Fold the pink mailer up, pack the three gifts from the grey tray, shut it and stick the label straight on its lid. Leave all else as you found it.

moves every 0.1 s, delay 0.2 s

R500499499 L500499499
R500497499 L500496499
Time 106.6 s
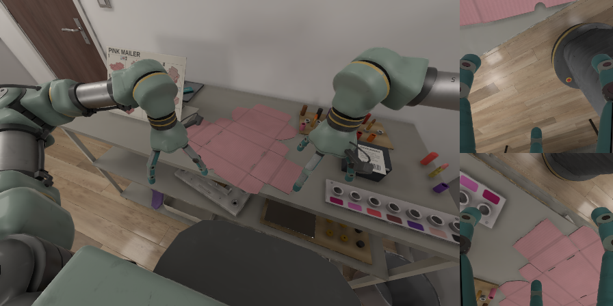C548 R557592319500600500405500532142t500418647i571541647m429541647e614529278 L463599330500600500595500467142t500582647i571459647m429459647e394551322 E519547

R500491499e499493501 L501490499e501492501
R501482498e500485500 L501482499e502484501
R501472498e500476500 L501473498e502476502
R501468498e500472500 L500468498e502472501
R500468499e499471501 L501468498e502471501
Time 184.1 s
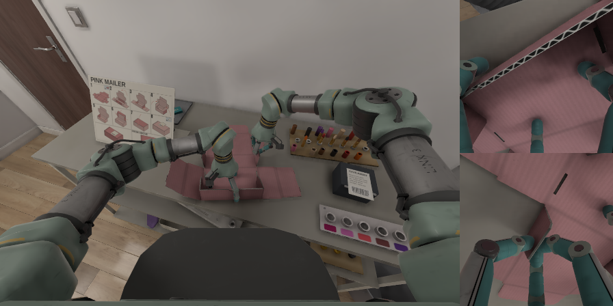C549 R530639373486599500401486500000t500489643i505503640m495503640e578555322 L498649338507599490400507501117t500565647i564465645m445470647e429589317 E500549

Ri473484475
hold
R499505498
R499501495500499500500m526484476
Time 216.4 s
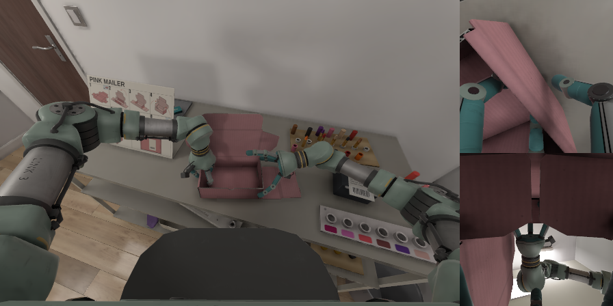C550 R523631343405530498487452413142t500404637i581548639m420546639e615595285 L476647346500600500400500503047t500530646i528484647m474484646e416561319 E500549

Ri489489507m507496504 Li497502499m501501500
Rt499506503i496491504m499501500
Rt499503502i500493502m493504497 L498500499t500496500i495503499m503502500
Rt499502501i501494501m491505496 L496503500t500495500i496503500m504502500
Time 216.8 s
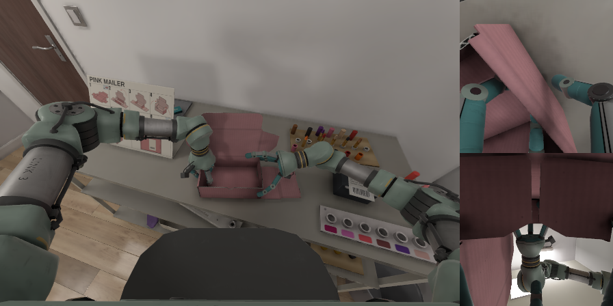C550 R523631343405530498487452413142t500405638i577548640m432539645e615595285 L476647346500600500400500503044t500530646i525485647m474485646e416561319 E500549

Rt499502501i501496501m492505496 L495506501500499500500
Rt499502501i500497501m494503497 L495507502t500495500i496503500m504503500
Ri500498501m496502498 L497507502t500495500i496503500m504503500
Rt500501501m497502498 L498505501t500495500i496503500m504503500
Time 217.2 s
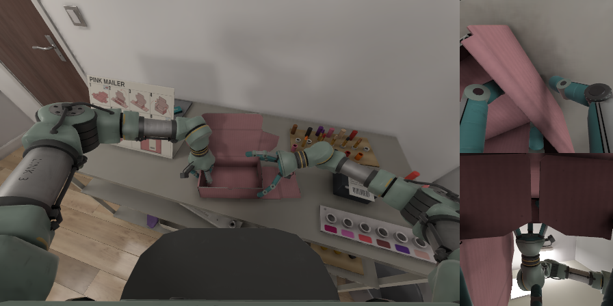C550 R523631343405530498486452413142t500403637i581548639m423544642e615595285 L475647347500600500400500503038t500526646i523486647m476486646e416562319 E500549

L499504501t500495500i501500500m504503500
Ri499497501m500500499 L499503500t500495500m504503500
L499503500t500495500m504503500
Rt499503502m501500501 L499503500t500495500m504503500
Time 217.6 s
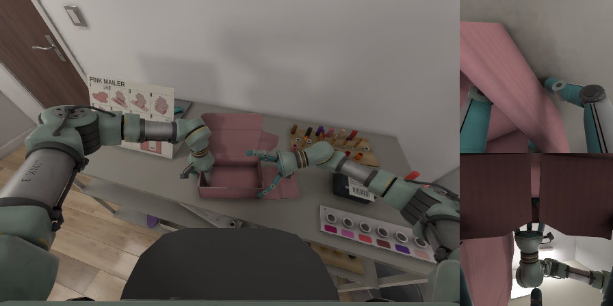C550 R523631343405530498487452413142t500403637i581548639m419546639e615595285 L475649348500600500400500502028t500520646i520488647m480488647e416563319 E500549

Rt499505503i496495503m503498502 L499503499t500495500m504503500
Rt499508504i492492505m507496504 Lt500501500m504504500
Rt499507503i493493504 Lt500501500m504504500
Rt499505502i496494503m502499501
